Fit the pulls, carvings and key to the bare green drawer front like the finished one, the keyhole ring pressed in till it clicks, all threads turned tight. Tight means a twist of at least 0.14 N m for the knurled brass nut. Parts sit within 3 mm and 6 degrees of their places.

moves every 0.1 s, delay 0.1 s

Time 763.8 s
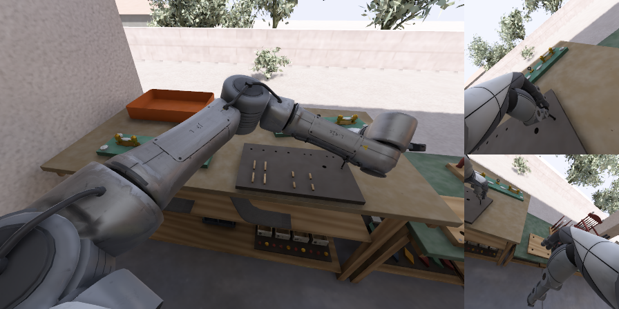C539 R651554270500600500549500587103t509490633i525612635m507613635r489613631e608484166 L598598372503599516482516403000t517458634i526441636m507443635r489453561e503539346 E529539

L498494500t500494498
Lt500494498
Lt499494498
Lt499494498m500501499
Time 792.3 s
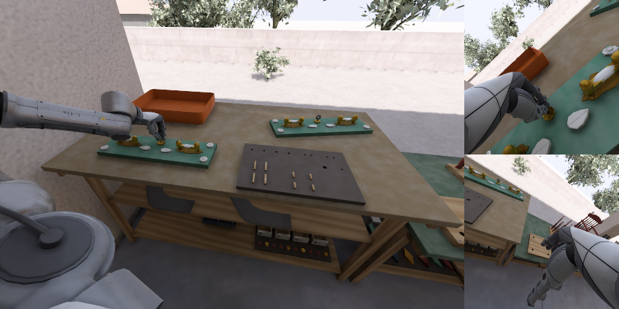C539 R652554270500600500549500587103t509490633i525612635m507613635r489613631e610484166 L422605412500599510470510405000t519449632i526441636m506450632r489453560e373523312 E529539

L500496499t500496499
Lt500496499
Lt500496499
Lt500496498
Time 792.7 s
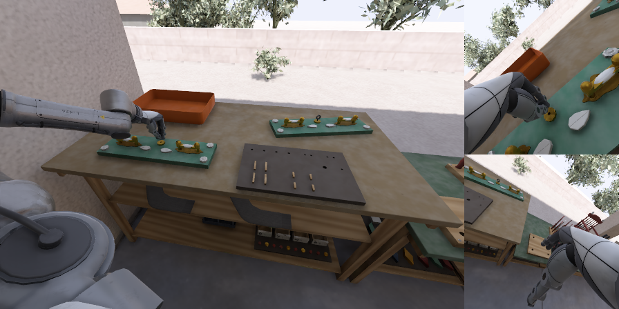C539 R652554270500600500549500587103t509490633i525612635m507613635r489613631e610484166 L422604412500599510469510405000t519449633i526441636m506450632r489453560e373523312 E529539

Lt500496498
L500498498t500496498
L500495498t500496499
L500491499t500496499
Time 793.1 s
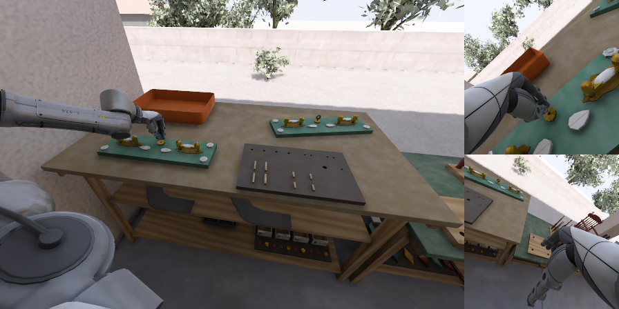C539 R652554270500600500549500587103t509490633i525612635m507613635r489613631e610484166 L422604412500599510470510405000t519449632i526441636m506450632r489453560e373523311 E529539

L500487499t500496499
L500482499t500496498
L500474499500501500500t500496498
L504471498t500496499
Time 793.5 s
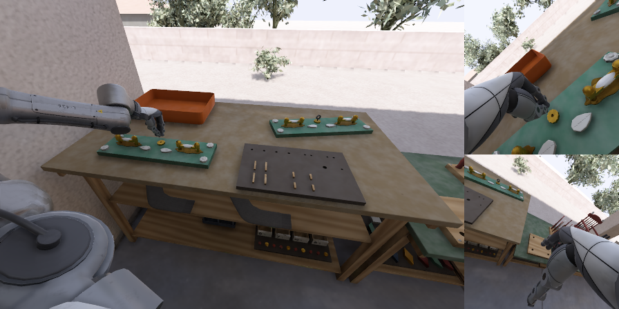C539 R652554270500600500549500587103t509490633i525612635m507613635r489613631e610484166 L422598412500599510469510405000t519449632i526441636m506450632r489453560e372521309 E529539

L515474496t500496499
L523482493t500496499
L529491493500501500500t500496498m500500501
L533497492t500494497i498509497m500501500
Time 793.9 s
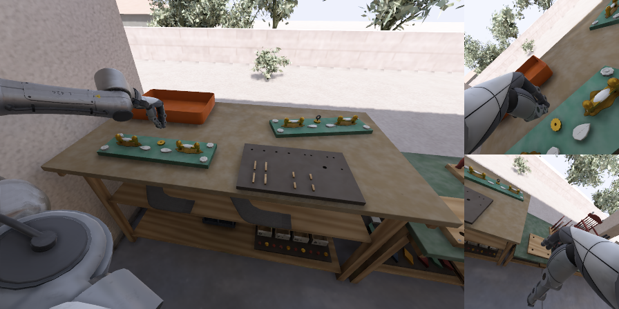C539 R652554270500600500549500587103t509490633i525612635m507613635r489613631e610484167 L429589410500599510469510406000t519449633i526441636m506450632r489453560e372521310 E529539

L534500491500501500500t500494497
L533499491t500495498
L533499492500501500500t500493498i497509497
L533499491t500490496i497510496m500502499
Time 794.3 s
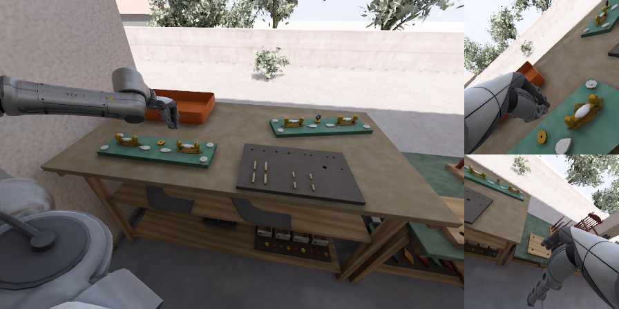C539 R652554270500600500549500587103t509490633i525612635m507613635r489613631e610484166 L444589407500599510468510406000t519449632i527442636m506451632r489453560e375523315 E529539

L533499491500501500500t501488495i496511496m500503499
L533499491t501486494i496513495m500504498
L533499492t501487494
L533499492500501499500t501486494e514504519
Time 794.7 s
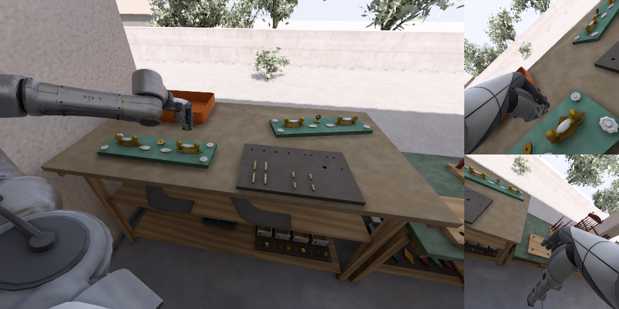C539 R652554270500600500549500587103t509490633i525612635m507613635r489613631e610484166 L458589404500599510466509406000t519448632i527443636m507451632r489453560e379525323 E529539

L533499492t501484493m499504498e515503519
L533498491500501500500t501487494i496511495m499503498
L533499491t501487494i496512495m499504498
L533499492500501500500t501488495
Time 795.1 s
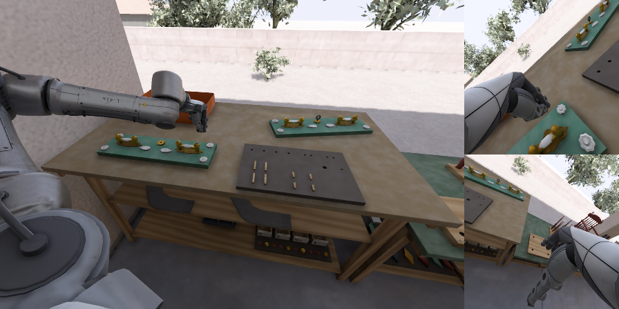C539 R652554270500600500549500587103t509490633i525612635m507613635r489613631e610484166 L472589400500600510465509407000t519447632i527443636m506452632r489453560e386527331 E529539

L533499492t500490496i497511496m500502499
L533499491t500495498i497509497m500499500
L533499491500501500500t500496499i497508497m500499501
L533499491t500496499
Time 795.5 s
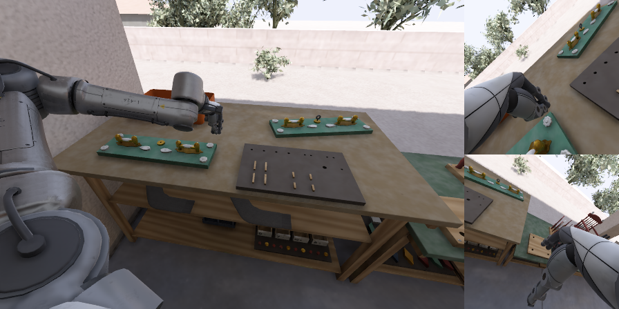C539 R652554270500600500549500587103t509490633i525612635m507613635r489613631e610484166 L487589397500600510465509407000t519448632i527442636m506451632r489453560e394530339 E529539

L533499491501501500500t499499500i497507498m500497502r500501501e526504519
L533499492t499501500i498506498m501496501r500501503e526502518
L532499492500501500500t499502500m501496501r500502505
L533499492t499501500r500502505
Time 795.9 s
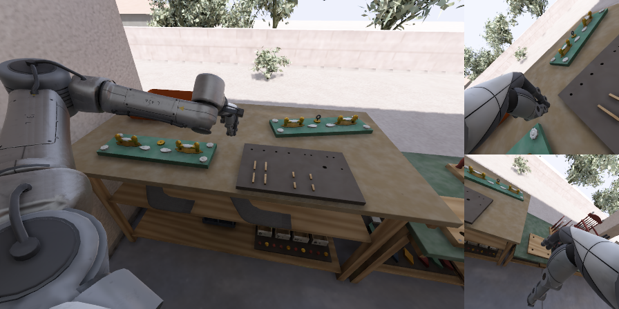C539 R652554270500600500549500587103t509490633i525612635m507613635r489613631e609484166 L501589394500599510463510407000t519449633i527442637m506450633r489454562e405532347 E529539

L532499492t500497499i497507497m500499501r500501503
L533499492500501499500t500496499i497508498r500499499
L533500491t500496499r500499497
L533501491501501500500t500495498i497510497m500501500
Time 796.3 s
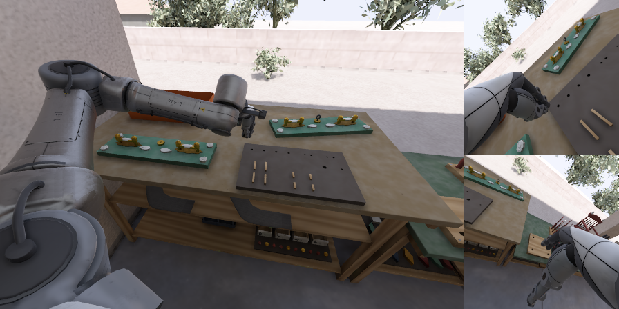C539 R652554270500600500549500587103t509490633i525612635m507613635r489613631e609484166 L515589391501600510462509408000t519449633i527441637m506450633r489455565e417534353 E529539

L532502491t500494497r500499497e533503512
L532503492500501500500t500493497
L532503492t500493497i498508497
L532503492t500493498r500499499
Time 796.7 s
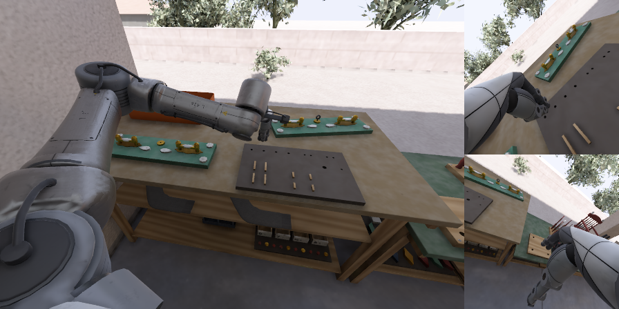C539 R652554270500600500549500587103t509490633i525612635m507613635r489613631e609484166 L529590387500599510461509408000t519449633i527442637m506451633r489454561e431536358 E529539

L532503492t500494498i497509497
L532503491500501499500t500494498
L532503491t500494498e532504504
L532502492501501500500t500494498e535501502
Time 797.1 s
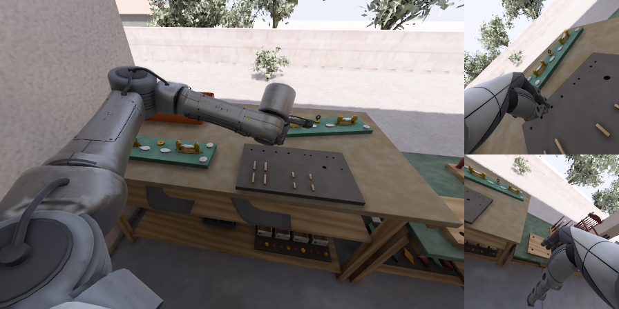C539 R652554270500600500549500587103t509490633i525612635m507613635r489613631e609484166 L544592384501600510461509408000t519449633i526443637m506451633r489453560e445539360 E529539

L532503492501501500500t500494498
L531503492t500493497
L531502492500501499500t500493497
L531503492t500494497
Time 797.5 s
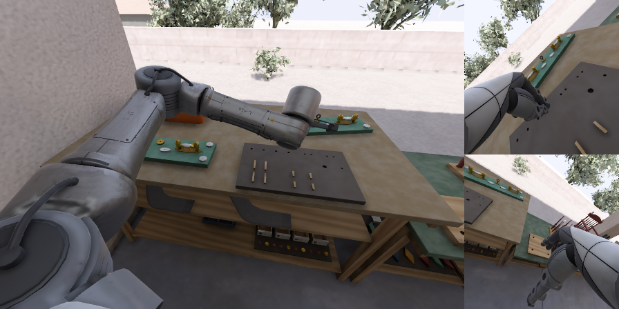C539 R652553270500600500549500587103t509490633i525612635m507613635r489613631e609484166 L558593381500599510460510409000t519449633i527442637m506451633r489453560e459539360 E529539

L532504492t500494498
L532503492501501500500t500493498e535503495
L531503492t500493498e533501494
L531503492500501499500t500491497i497510497m500501500e532504493
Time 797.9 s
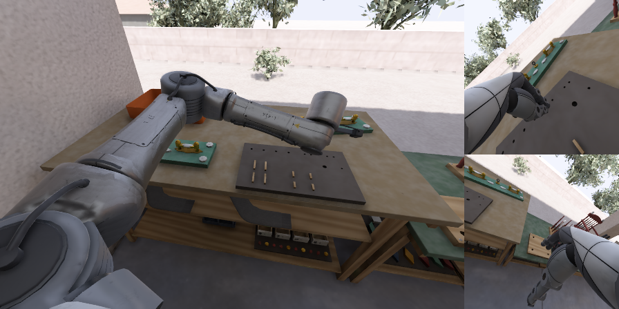C539 R652554270500600500549500587103t509490633i525612635m507613635r489613631e609484166 L572595378500599510459510410000t519450633i527442637m506451633r489453560e473541358 E529539

L531504492t501489495i497511496m500502499e531506492
L530502493500501499500t500491496i497510496
L525501493t501488495i497511496m500502499
L519501495t501486494i497511496m500502499
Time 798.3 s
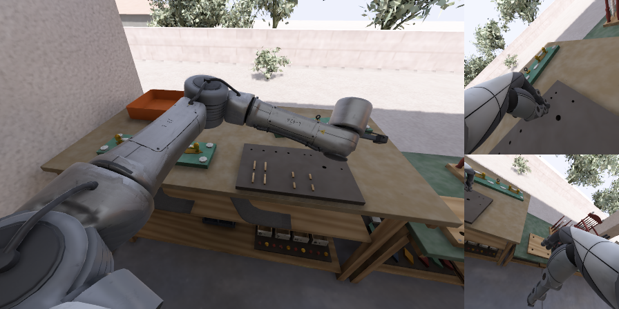C539 R652554270500600500549500587103t509490633i525612635m507613635r489613631e609484166 L585597375501600510458509410000t518451633i526444636m506453632r489453560e485543355 E529539

L512500496t501490496i497508497m500500501
L507500498t501492497
L503499499t501492497
L501499499t501491497i498508497
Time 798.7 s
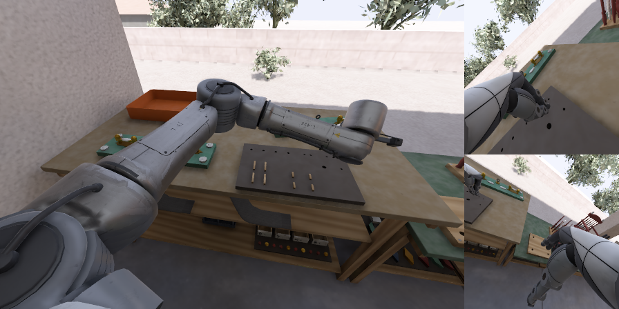C539 R651554270500600500549500587103t509490633i525612635m507613635r489613631e609484166 L591598373501600510458509410000t518451634i526444636m506453633r489453560e489544353 E529539

Lt501491497
Lt501491497
Lt501491497
Lt501490497
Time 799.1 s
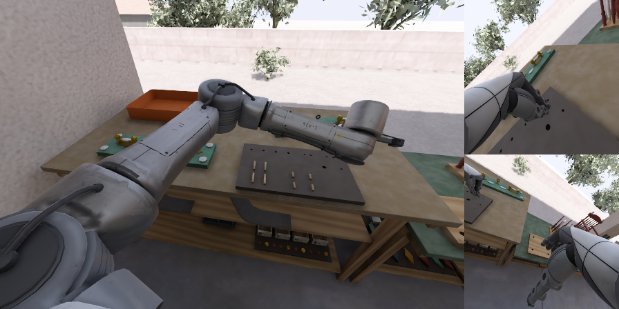C539 R651554270500600500549500587103t509490633i525612635m507613635r489613631e609484166 L591598373501599510458510410000t518451634i527445636m506453633r489453560e490544353 E529539

Lt501490497
Lt501490497
L497499500t501490497
Lt501490496i497508497
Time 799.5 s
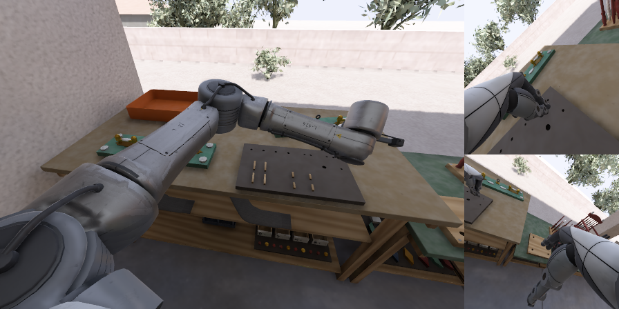C539 R651554270500600500549500587103t509490633i525612635m507613635r489613631e609484166 L591598373501599510458510410000t518451634i527445636m506453633r489453560e489544353 E529539

Lt501490496m500501499
Lt501490496
Lt501490497m500501500
Lt501490497
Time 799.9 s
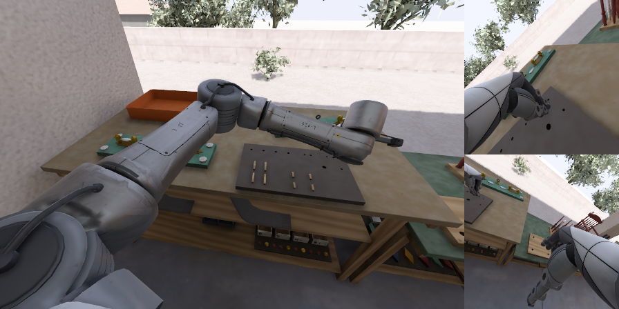C539 R651554270500600500549500587103t509490633i525612635m507613635r489613631e609484166 L591598373501599510458510410000t518451634i527445636m506453633r489453560e489544353 E529539

L498499500500499500500t501490497
L498499499500497500500t501490496
L498499498500493500500t501489496
L497499498500489500500t501489496
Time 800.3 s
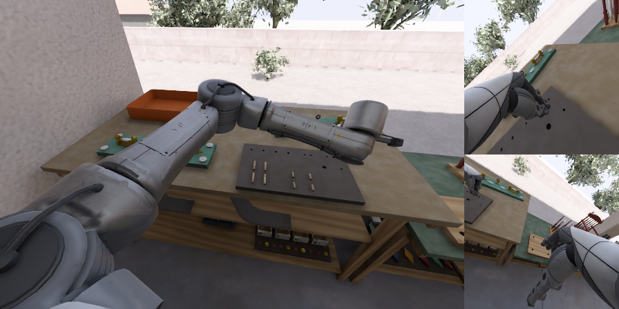C539 R652554270500600500549500587103t509490633i525612635m507613635r489613631e609484166 L591598373501600510460509409000t518451634i527445636m506453633r489453560e491544353 E529539

L496499498500487500500t501490496
L496499497501486500500t501490496e515500493
L497499497501485500500t501490496e516499492
L496499498500484500500t501489496
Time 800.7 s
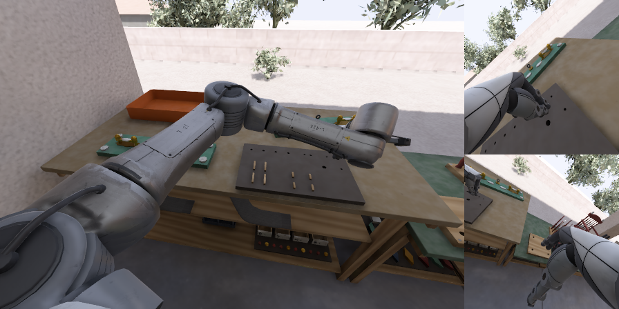C539 R651554270500600500549500587103t509490633i525612635m507613635r489613631e609484166 L590598372499599510479510403000t518451634i527445636m506453633r489453560e495545350 E529539

L496499498500484501500t501489496
L497498498500484500500t501489496
L497499497500484500500t501487496i497509497m500502499
L496499497500485500500t501489497i497508497m500501499
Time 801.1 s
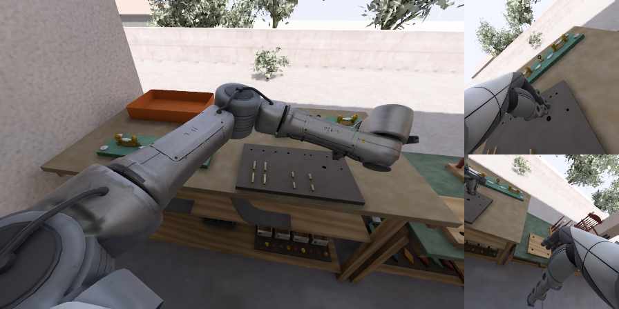C539 R651554270500600500549500587103t509490633i525612635m507613635r489613631e608484166 L588598372497600509503509400000t518451634i527445636m506453633r489453560e502545347 E529539

L496499498500485501500t501490496e515499490
L496499497500485501500t501490496e516496489
L496498497501485500500t501488496i496510497m499503499e515491489
L497499498501485500500t501490497i497509497m500501500e517488487
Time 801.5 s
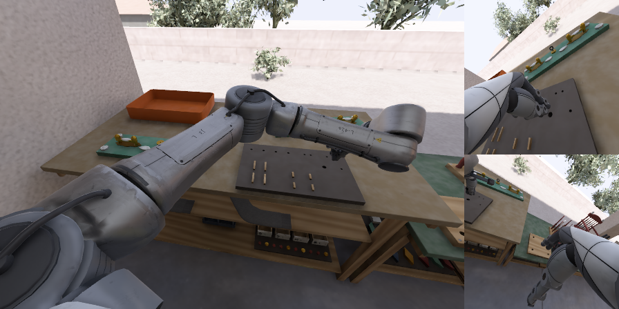C539 R651554270500600500549500587103t509490633i525612635m507613635r489613631e608484166 L587598371494599508525509404000t518451634i527445636m506453633r489453560e507543343 E529539

L497498499500488500500t501489496m500501499
L497498498500492500500t501487495i496511496m500503498e510493492
L497499499500495500500t501487495
Lt501487495e506492495
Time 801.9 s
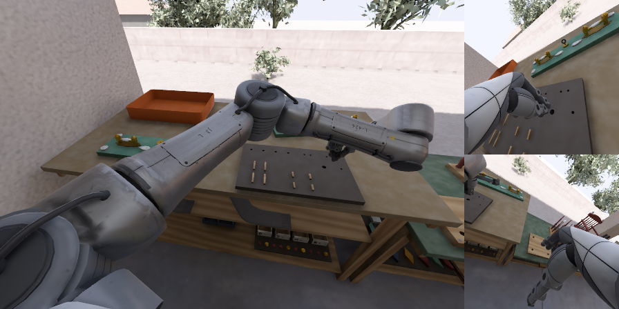C539 R651554270500600500549500587103t509490633i525612635m507613635r489613631e608484166 L586598370493599508540510409000t519450634i528444636m506453633r489453560e511540340 E529539

Lt501485494i496512495
Lt502484493i495513495m499505497
Lt501484493i495513495
Lt501484493
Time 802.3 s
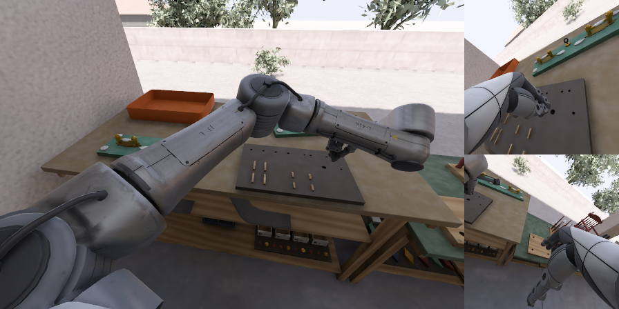C539 R651554270500600500549500587103t509490633i525612635m507613635r489613631e608484166 L586598370493599507541510409000t519448634i527443637m506453633r489453560e511538340 E529539

Lt501491497i496511496m500501500
L497501496500503500500t500492497m501500500e500496500
L496504492501507500500t500492497e495489502
L495507488502512499500t501491496e491490506
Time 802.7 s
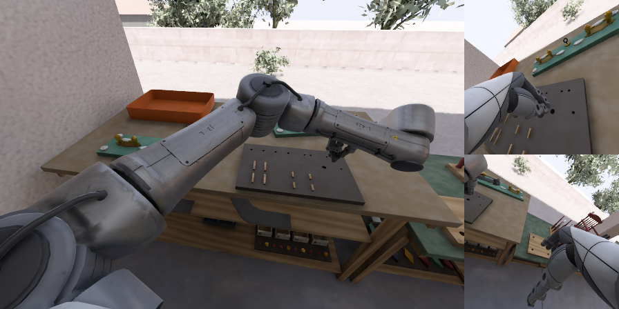C539 R651554270500600500549500587103t509490633i525612635m507613635r489613631e608484166 L586599369493599508538510408000t519449634i527443637m506454633r489453560e510535340 E529539

L495509486502515499500t501488496i496512496m500502499
L493511485501516499500t501486494i496513495m499503498
L494511485501516499500t501483493i495515494m499504497
L495512488501516499500t502482492i494516494m499505497
